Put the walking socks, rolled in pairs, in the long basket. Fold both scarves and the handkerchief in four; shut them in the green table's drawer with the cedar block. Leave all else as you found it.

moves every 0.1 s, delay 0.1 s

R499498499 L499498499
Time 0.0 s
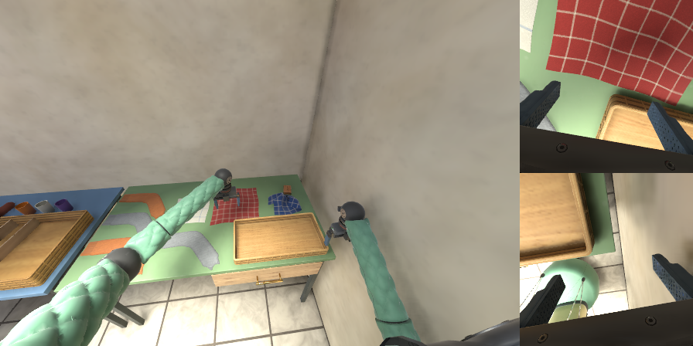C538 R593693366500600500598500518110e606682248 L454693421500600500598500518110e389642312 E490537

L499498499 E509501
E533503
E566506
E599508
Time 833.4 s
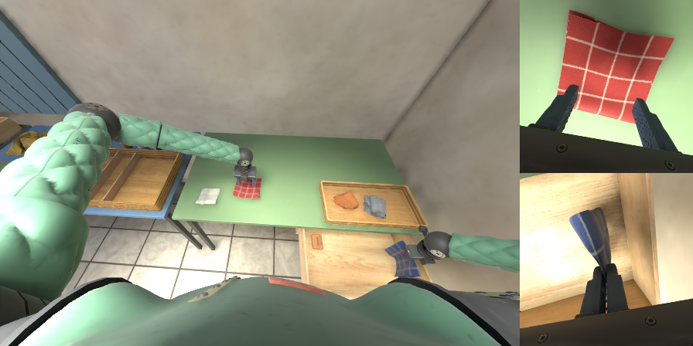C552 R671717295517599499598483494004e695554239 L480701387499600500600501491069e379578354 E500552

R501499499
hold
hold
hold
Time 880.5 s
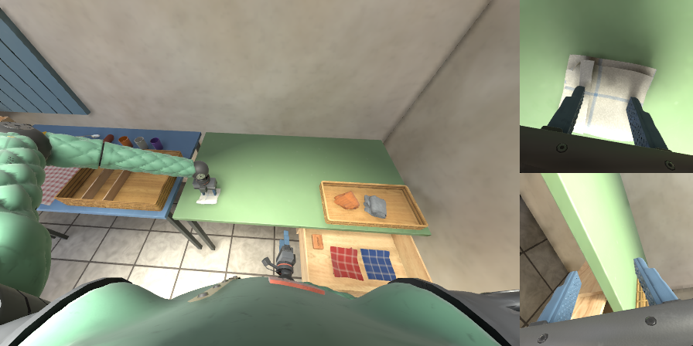C552 R527709318508523597514403522067e638663228 L429714378500600500600500496054e346577330 E500552

R492510499507497492500 L501502499
R494508500506498493500 L501501499500501500497
R496506499504499495500 L501500499e504500504
R498503499502499498500 L501499499500500500490e504499504
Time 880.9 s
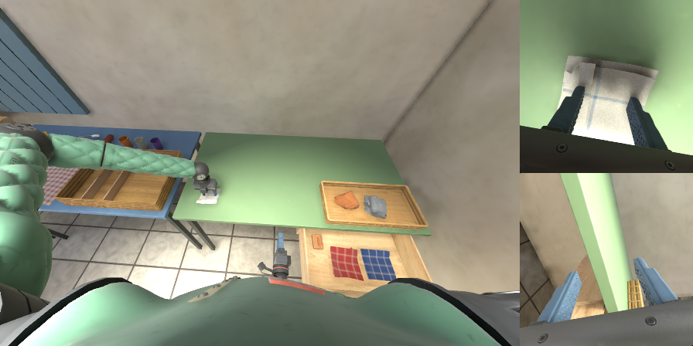C552 R524713318506512599502401512067e634665231 L429715378500600500600500496051e347577330 E500552

hold
R501499500500500500500 L501498499500500500510
R501499499
L500499499
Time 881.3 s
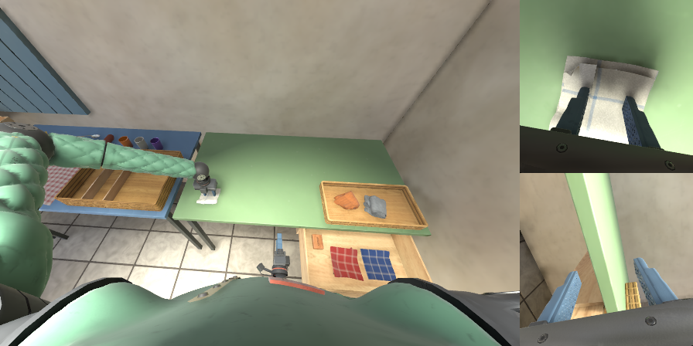C552 R523714319506511599500401511067e634665231 L429715378500600500600500496052e347577331 E500552

hold
hold
L501498499
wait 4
R502499499
L502498499
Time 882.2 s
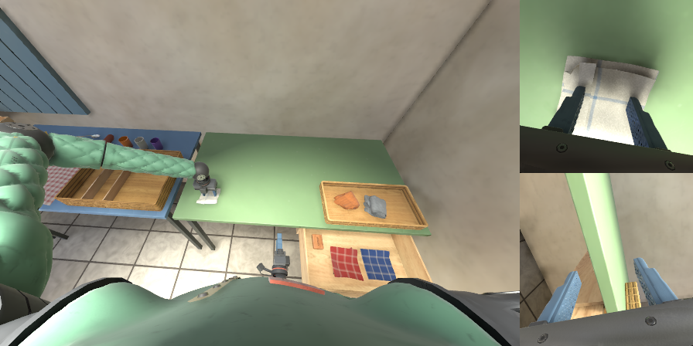C552 R523714318506511599500401511067e634665231 L429715378500600500600500496053e347577331 E500552

hold
hold
hold
L500499499
L500500499
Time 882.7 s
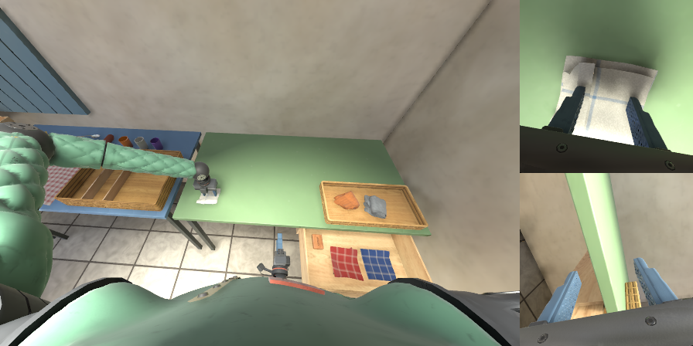C552 R524714318506511599500401511067e634665231 L430715378500600500600500496053e347577331 E500552

L501500499
L501500499
L501501499
L501501499
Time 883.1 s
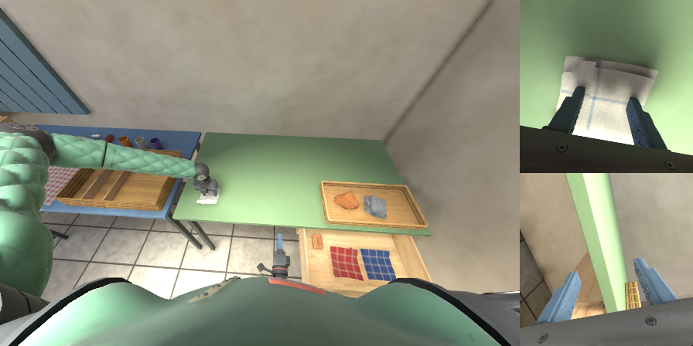C552 R524714318506511599500401511067e634665231 L430716378500600500600500496053e347577331 E500552

L501501499
hold
L501500499500500500497
L501500499500500500496
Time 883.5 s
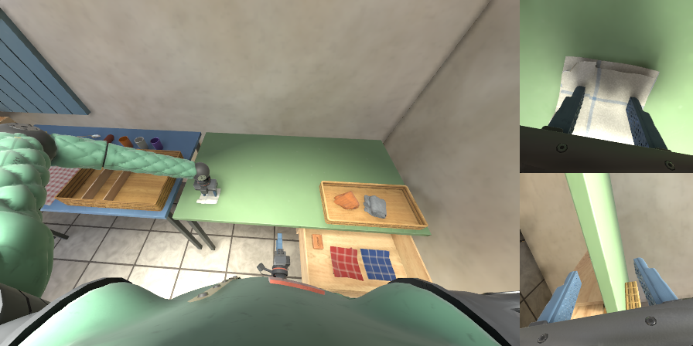C552 R523714319506511599500401511067e634665231 L430716378500600500600500496053e348578331 E500552

L501500499500500500490
L501500499500500499503
hold
hold
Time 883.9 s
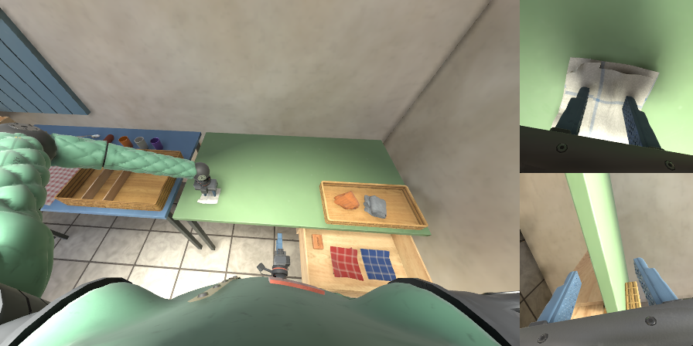C552 R523714319506511599500401511067e634665231 L430716378500600500600500496044e347578331 E500552

hold
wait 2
L501501498
L505500498
L510500497
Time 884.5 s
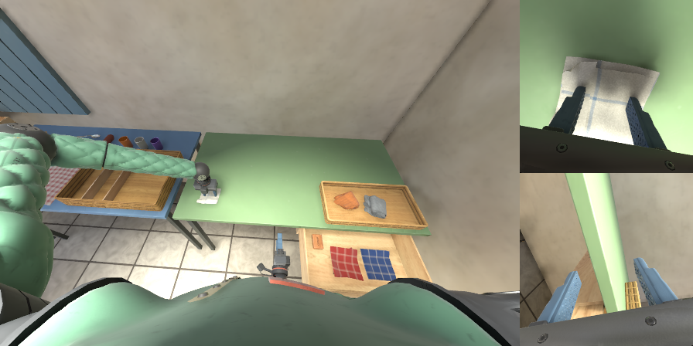C552 R523714319506511599500401511067e634665231 L430716378500600501600500496052e348578331 E500552

L515501496500500500500
L519500496
L523500495
L524500495
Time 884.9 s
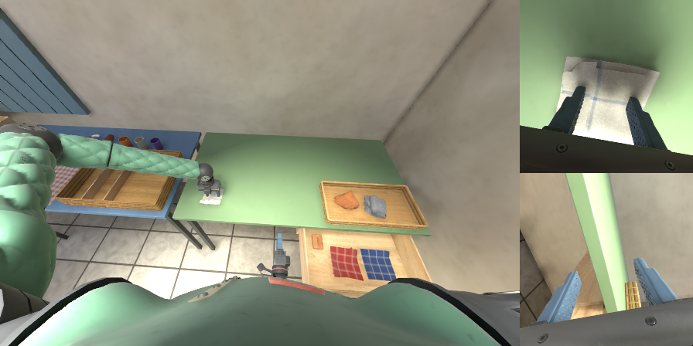C552 R524714319506511599500401511067e634665231 L436716377500600501600500496052e351580334 E500552

L524500495
L525500494
L525500494
L524500494
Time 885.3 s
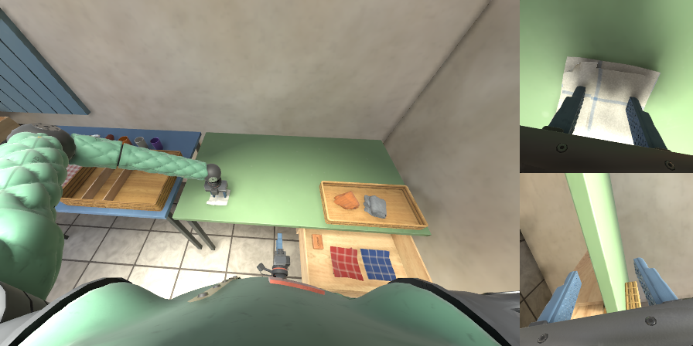C552 R523714318506511599500401511067e634665231 L446716375500600501600500496052e356582337 E500552

L524501494
L524501494
L524500494
L524500493
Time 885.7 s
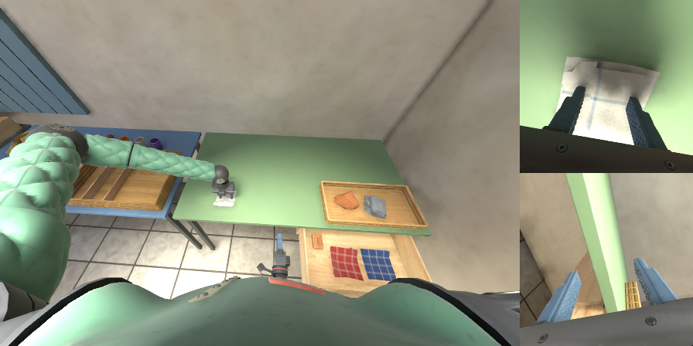C552 R523714318506511599500401511067e634665231 L454716374499600501600501496052e360585340 E500552

L523501493
L524501493500501499500
L524501493
L523501493
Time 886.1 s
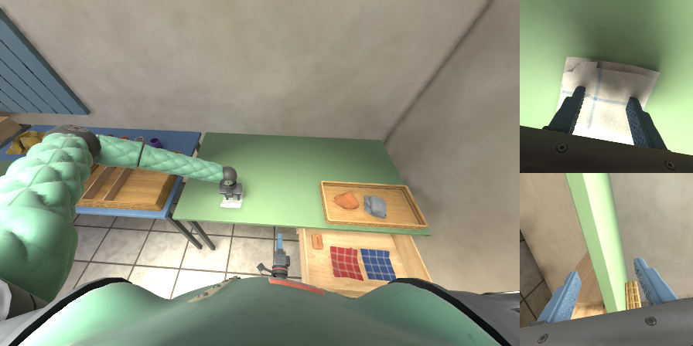C552 R523714318506511599500401511067e634665231 L465716371500600501600500495052e367589344 E500552

L523500493
L524501493499500500500
L524501493
L523501492
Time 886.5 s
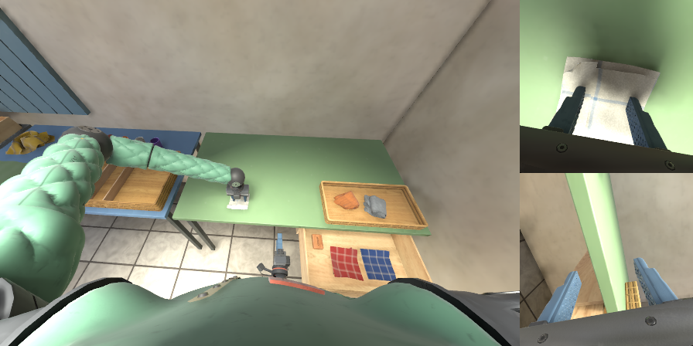C552 R523714318506511599500401511067e634665231 L475716369499600500600501495052e373592347 E500552

L523501492500501499500
L523501492
L523501493
L523501493
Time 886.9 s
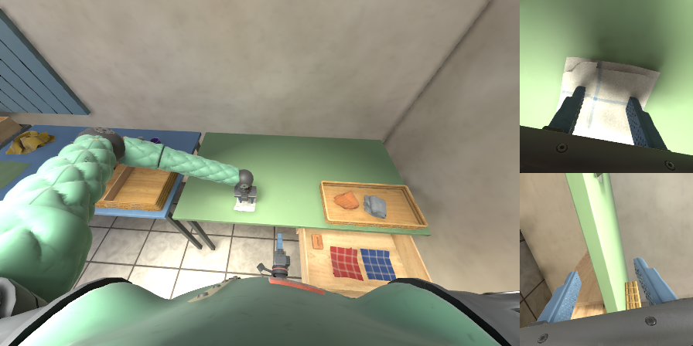C552 R523714318506511599500401511067e633665231 L484716367499600500600501494052e380595349 E500552

L524501492
L525501492
L525501492
L525501492
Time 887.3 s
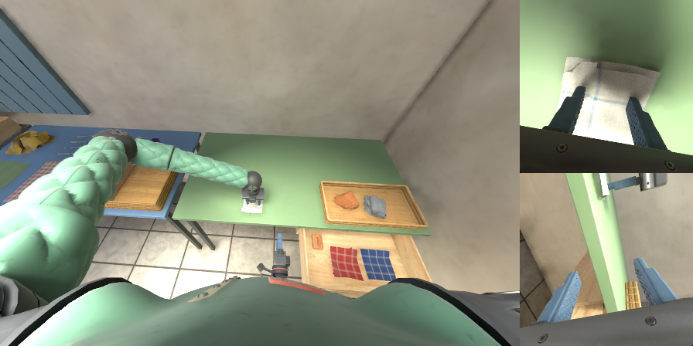C552 R523714318506511599500401511067e633665231 L494716364499600500600501494052e387598351 E500552

L525501492500501499500
L525500492
L523501491
L522501491
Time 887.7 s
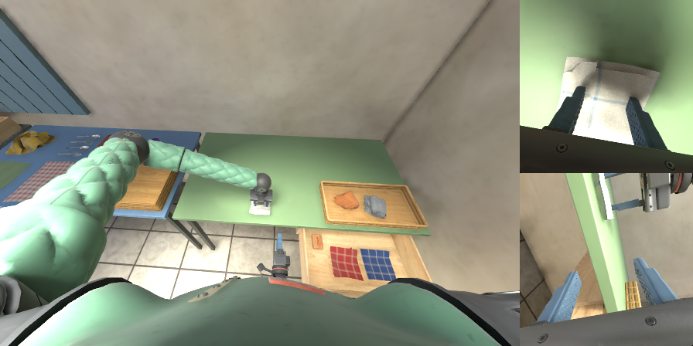C552 R523714318506511599500401511067e633665231 L503716362499600500600501494052e393601353 E500552

L522501490
L521501490
L520501489
L518501488
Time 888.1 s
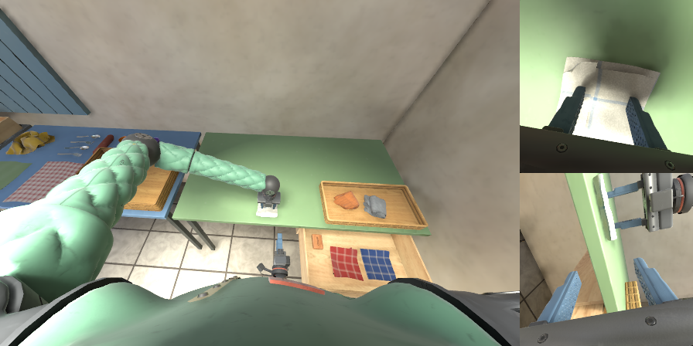C552 R523714318506511599500401511067e633665231 L513716358499600500600501494052e402605354 E500552

L516501487500501499500
L514501485
L513501482
L511501480
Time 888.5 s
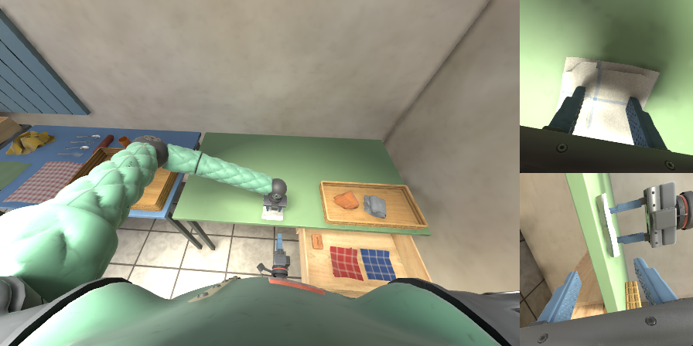C552 R523714318506511599501401511067e633665231 L520716353500600501600501493052e407608354 E500552

L509501479
L507501481
L505501483
L502501488
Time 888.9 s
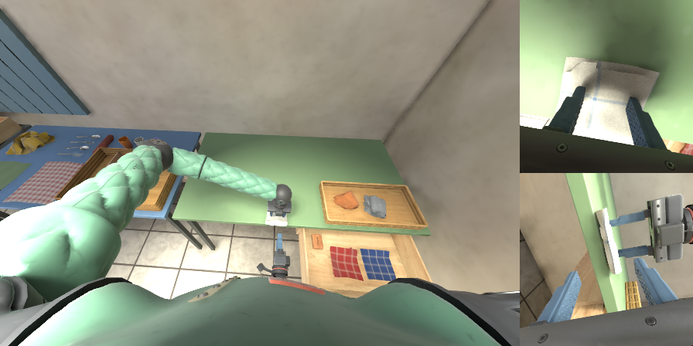C552 R523714318506511599501401511067e633665231 L523716346500600501600500493052e409611353 E500552

L501501493
hold
L499501498
hold
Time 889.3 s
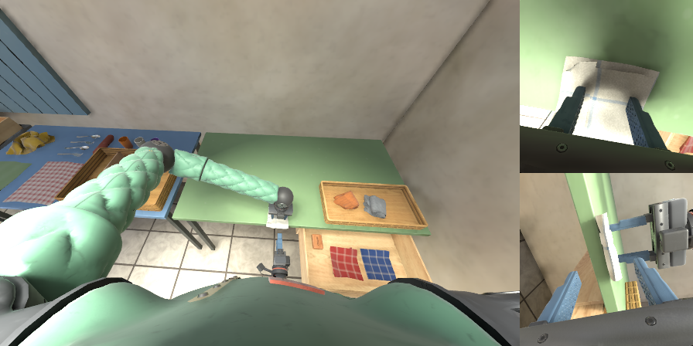C552 R523714318506511599500401511067e633665231 L524716344500600501600500493052e409611353 E500552

R499499500
R499499502501500500500
R499500505
R499501507502500500500
R499501509502500500497
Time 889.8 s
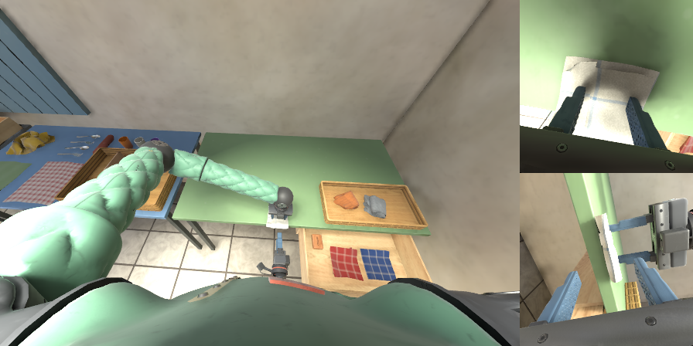C552 R523714320506510599501401510067e632666232 L524716344500600501600500493052e409611353 E500552

R500501511502500500500
R500500513502500500500
R499499513
R499499512501500499497
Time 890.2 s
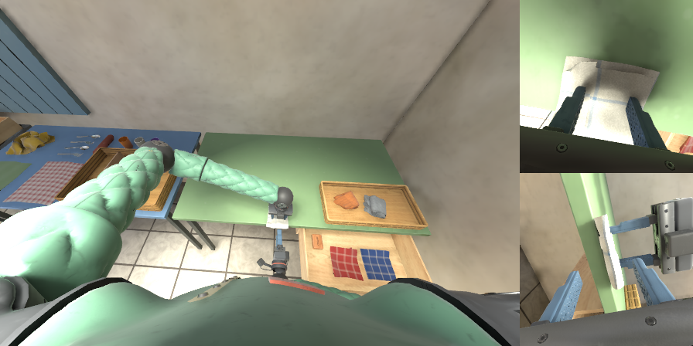C552 R523715325506507600501400507064e631667235 L524716344500600501600500493052e409611353 E500552

R500499512501500499500
R500499512501500500500
R500499511501500500500
R500499510e500501511
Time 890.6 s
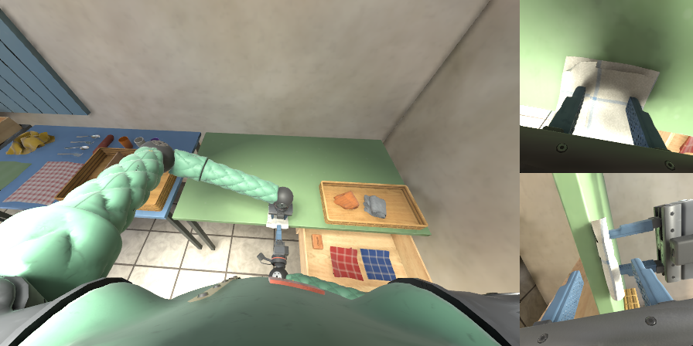C552 R523715331506506600500400506061e630667237 L524716344500600501600500493052e409611353 E500552

R500498507
R500498505500500500484
hold
hold
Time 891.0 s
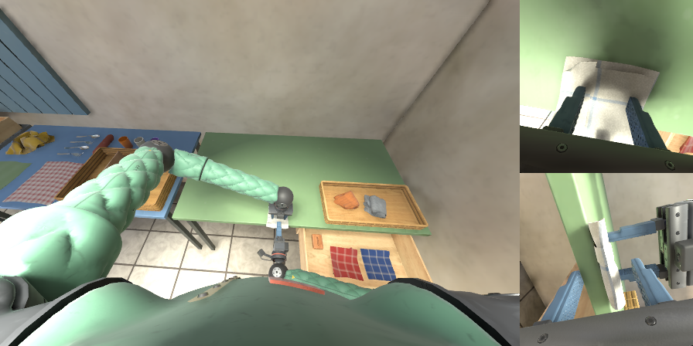C552 R523715334506505600500400505046e630667239 L524716344500600501600500493052e409611353 E500552

R499498498501500500485
hold
R499499499500500500486
hold
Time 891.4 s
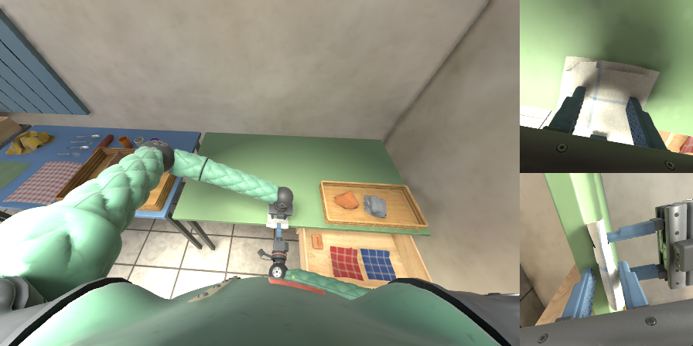C552 R523715334506505600500400505021e630667239 L524716344500600501600500493052e409611353 E500552

R499500499500500500492
R499501499500500500492
R500502499500500500495
hold
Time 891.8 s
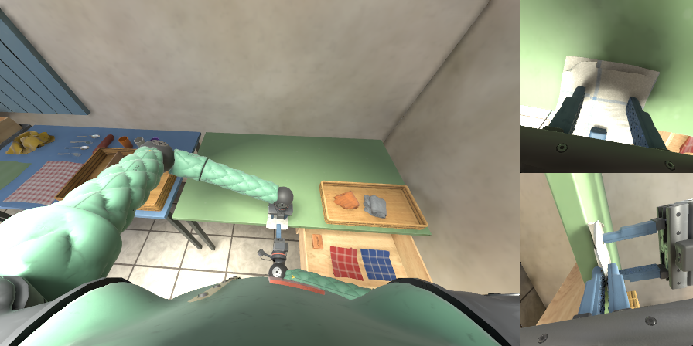C552 R523715334506505600501400505006e630667239 L524716344500600501600500493052e409611353 E500552

R499501500
hold
hold
hold
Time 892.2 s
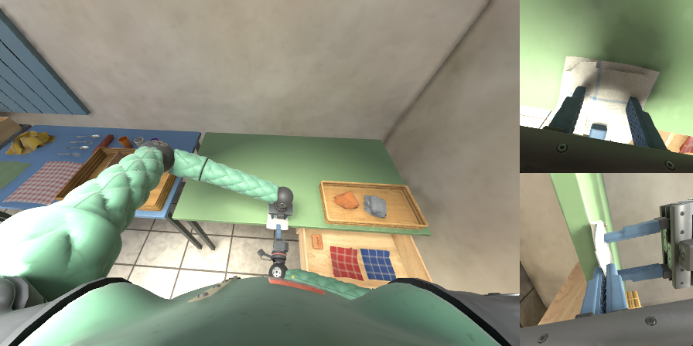C552 R523716334506505600501400505003e630667239 L524716344500600501600500493052e409611353 E500552

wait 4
R498499499
hold
hold
hold
L499493499
L498485499
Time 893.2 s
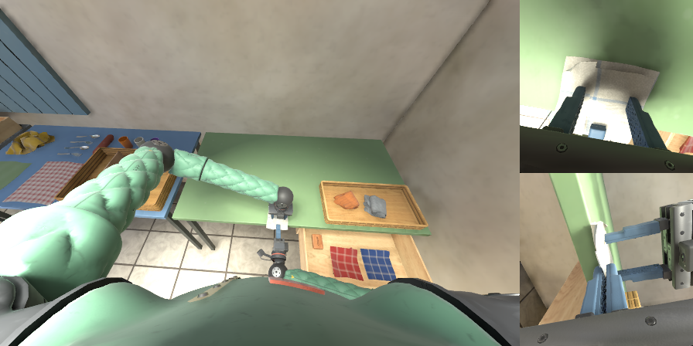C552 R523716334506505600501400505003e629667239 L524716344500600501600500493052e409611353 E500552

L497476500e496485506
L495470501
L487467504
L476467505499499500503
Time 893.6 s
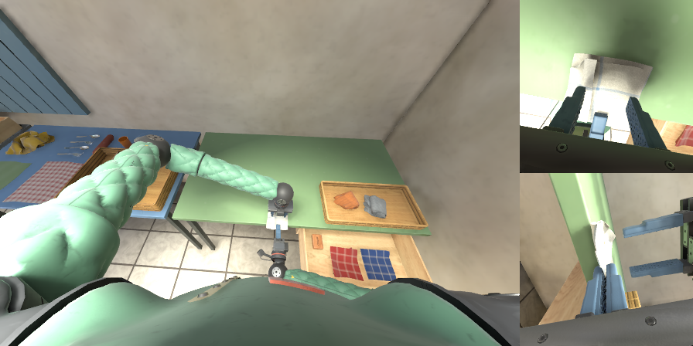C552 R523716334506505600501400505003e629667239 L523706344500600500600500493052e404604355 E500552

L468469506e467477499
L463472505e464476497
L462474503500499500500e463477494
L464476501e464480492
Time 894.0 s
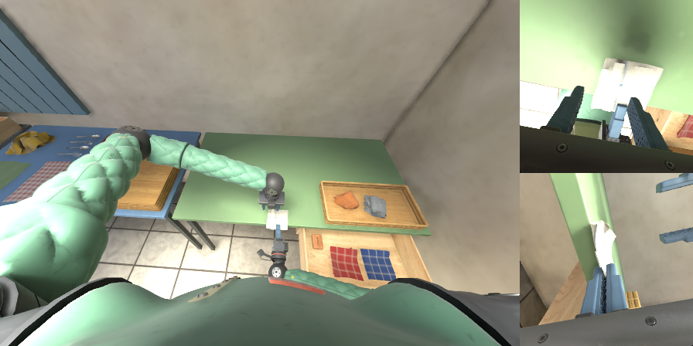C552 R523716334506505600501400505003e630667239 L511694347500600500600500493055e393596354 E500552

L464477500500499500500e465481490
L464478499e464481488
R500496499498500500500 L464479499500499500503e465480487
R500494499495500500500 L462479499500498501500
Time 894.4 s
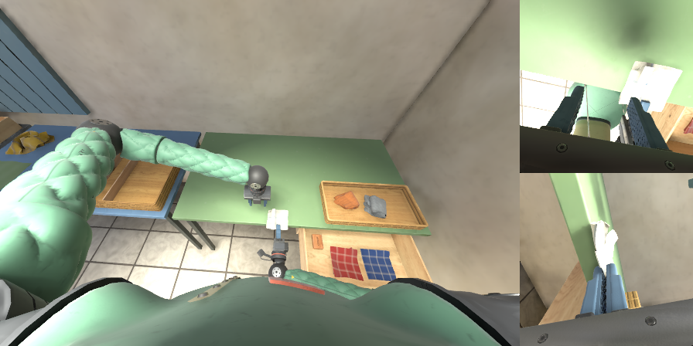C552 R523716334506505600501400505003e630667239 L494684347501600500600499495055e373585348 E500552

R500492499492500500500 L461481498
R500490500491499500500 L461482498499499500500
R500489500489499500500 L460483497499499500500e462482477
R501489501487500501500 L458484497500498500500e463481475
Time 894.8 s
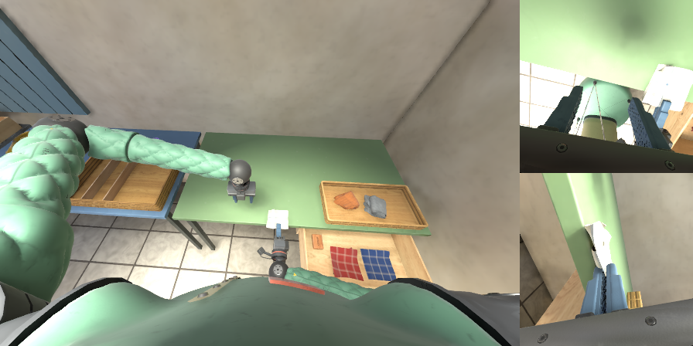C552 R524713334505518598500402518003e634665238 L477676347501600499600499497058e357578339 E500552

R500491501487500501500 L462487497
R501493502487500501500 L466490496
R501493502486500501500 L473491497
R501494503486500501500 L480494498500499501500
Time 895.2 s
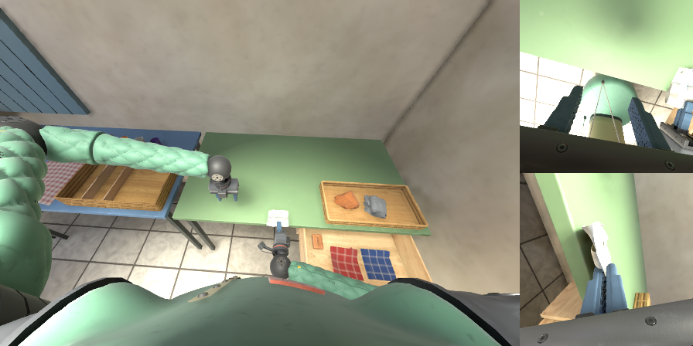C552 R524710335505537593502407537003e636664239 L462671346501600500600499499058e344572328 E500552

R501495503487500501500e501498513 L490497498
R501495503487500501500e501498515
R501494504486500501500e500498515
R501493504486500501500e499499515
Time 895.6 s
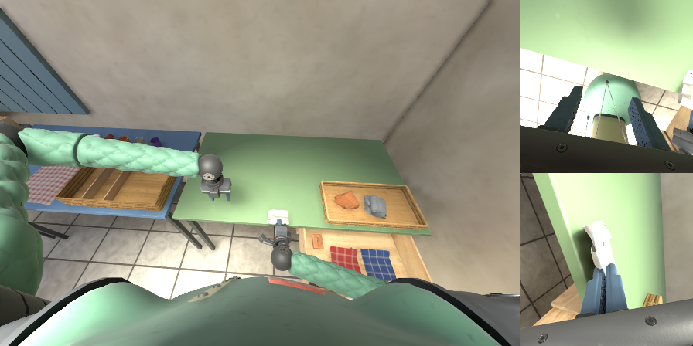C552 R524708337504554584503416554003e638663244 L458670346500600500600500500058e342571326 E500552

R500493502487500501500e499499515
R501491502487500500500
R501490503486500500500 L501498499
R500490503486500501500
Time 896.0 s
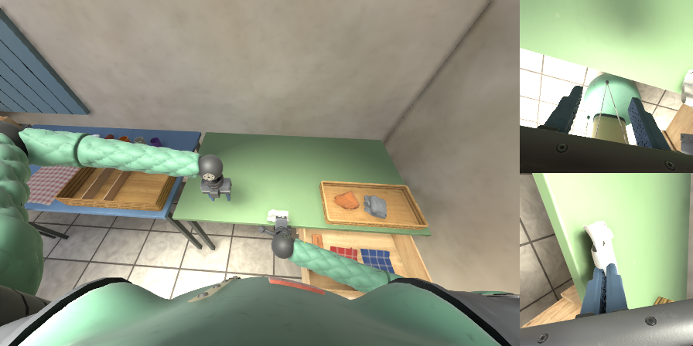C552 R524705338504568573503427568003e638662248 L458670345500600499600500500058e341571326 E500552

R500489503487500501500
R501488503487500501500
R501489502487501501500
R501488502486501501500
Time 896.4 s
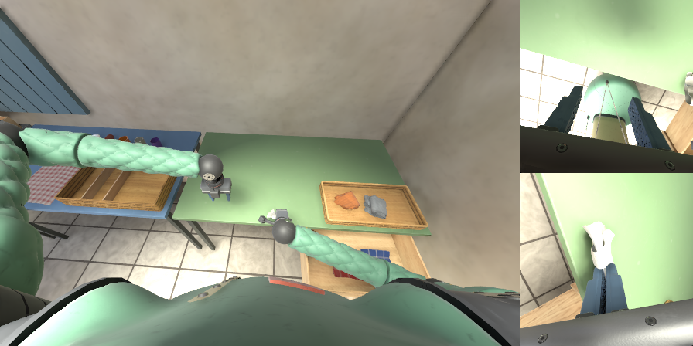C552 R524700340503583556504444583003e636662256 L458670345500600499600500499058e342571326 E500552

R501489500486500501500
R501489499487500501500
R501490496488503502500
R502491495490507502500
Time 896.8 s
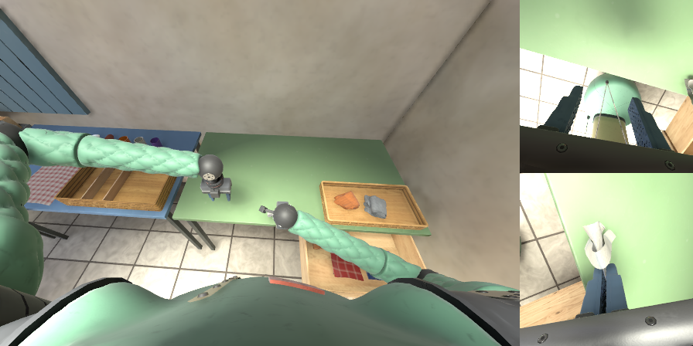C552 R524696340502592539506461592003e634662261 L458670345500600499600500499058e342571326 E500552

R503491492491509502500
R503491490492509502500
R502494494495506502500
hold
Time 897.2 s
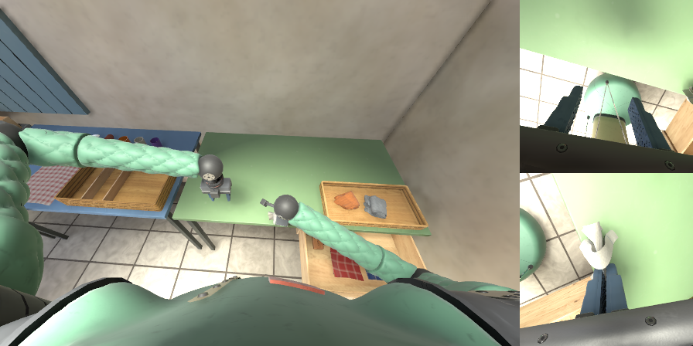C552 R525693337503596527518473595003e631665260 L458670345500600500600500499058e342571326 E500552

R501499499
hold
hold
hold
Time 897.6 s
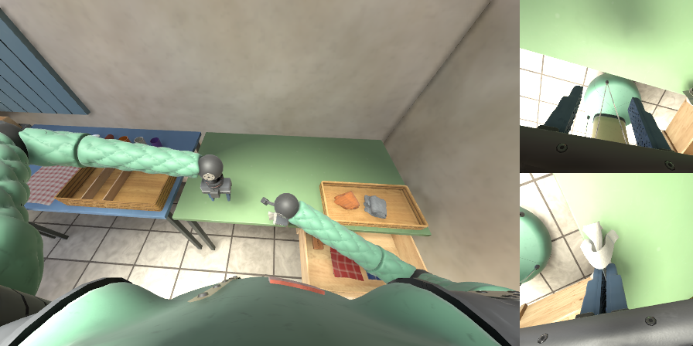C552 R525693337502597526519474595003e630665260 L458670345500600499600500499058e342571326 E500552

R502499499
hold
hold
hold
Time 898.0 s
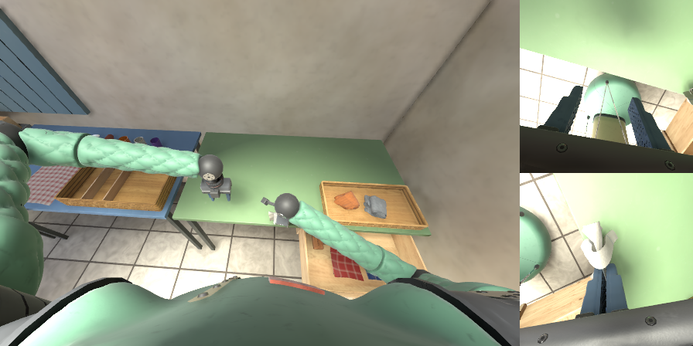C552 R525693337502597526519474595003e631664260 L458670345500600499600500499058e342571326 E500552

R503496493496505501500 L502498499
R504493487493510502500 L502497499
R505493484492511503500
R505494485492510503500 L501498499501500500500
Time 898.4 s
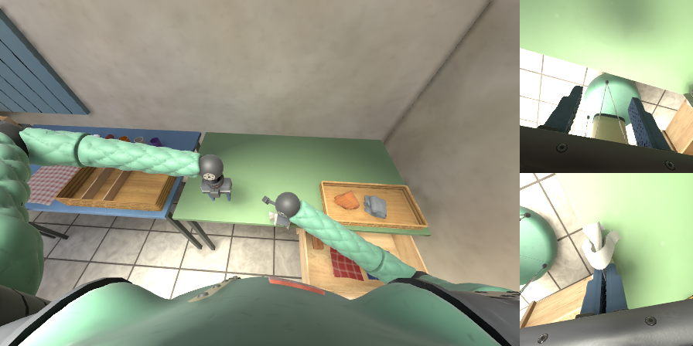C552 R526691333502598519528481594003e629666257 L458670345500600499600500499058e342571326 E500552

R505496486492510502500
R506498486493511502500
R507498486495512502500
R508499486497513501500
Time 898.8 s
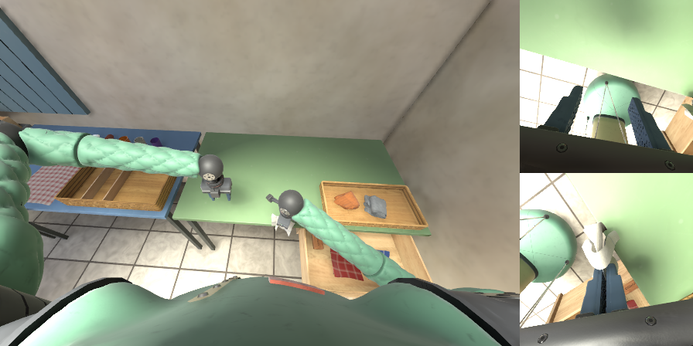C552 R528690328501600508543492590003e627668251 L458669345500600500600500499058e342571326 E500552

R509499486498513500500
R511500485499514500500
R512500485499514501500
R513500484499513501500
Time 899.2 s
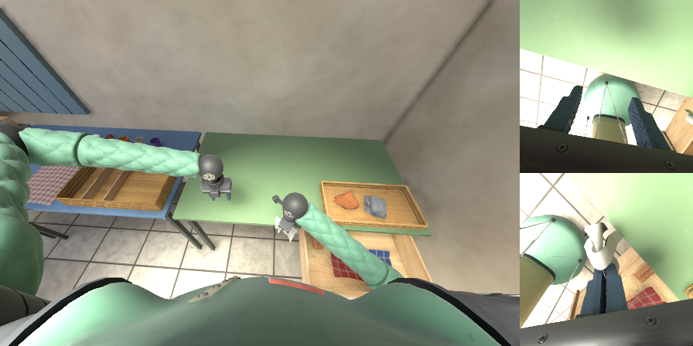C552 R532690323501600506558495581003e626669245 L458669345500600500600500499058e342571326 E500552

R513499484498513501500
R514499484498513500500
R514500485498513500500
R514500485499513500500
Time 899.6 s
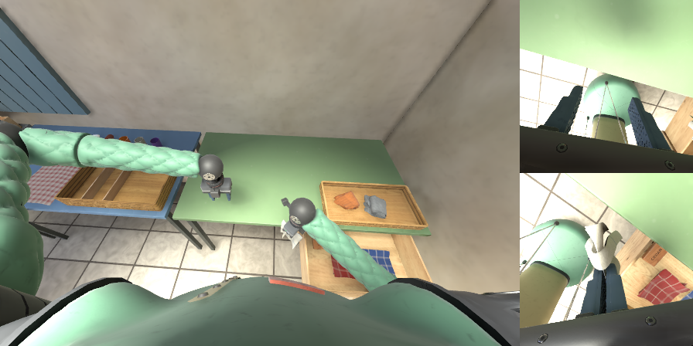C552 R538690316501600503575497567003e627669232 L458669346500600500600500499058e342571327 E500552

R514500485499514501500
R514500486498514501500
R514501487498513501500
R514502488499513501500
